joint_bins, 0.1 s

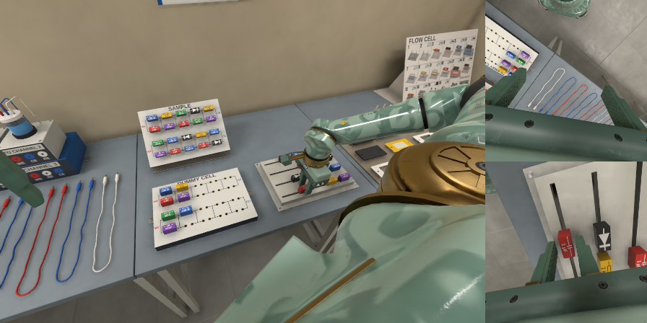R joints 84 97 -118 115 -124 66 -60, 252 -489 49, -1 0 -100, 90 -43 -1, 28. L joints 140 25 -107 111 161 -98 106, 340 76 414, 0 0 -100, 0 100 0, 110. Torso joints 437. Base. Head -44 46. Camera 94 -56 595, 50 -48 -72, -69 -72 0

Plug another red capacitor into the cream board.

128 127 128 127 128 127 129 64 128 128 128 128 128 128 128 255 128 128 128 128 128 128
